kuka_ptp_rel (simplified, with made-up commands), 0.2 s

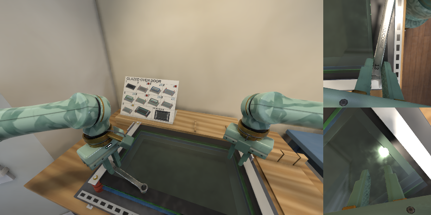R joints 122 59 -106 121 132 -104 139, 438 -262 187, 0 -1 -100, -72 -69 0, 24. L joints 107 46 -85 126 136 -111 -5, 402 155 196, -3 -7 -100, -85 52 -1, 16. Torso joints 246. Base. Head 0 30. Camera 196 1 536, 87 0 -50, 0 -100 0

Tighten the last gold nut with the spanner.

R: PTP_REL {A1 -0.01, A2 0.13, A3 0.01, A4 0.04, A5 -0.02, A6 0.00, A7 -0.08}
L: PTP_REL {A1 0.06, A2 -0.11, A3 -0.03, A4 0.01, A5 0.03, A6 -0.01, A7 0.12}
L: GRIP(0.5)
SET_base({forward 0.1, left 10.3, turn_left 3.33})
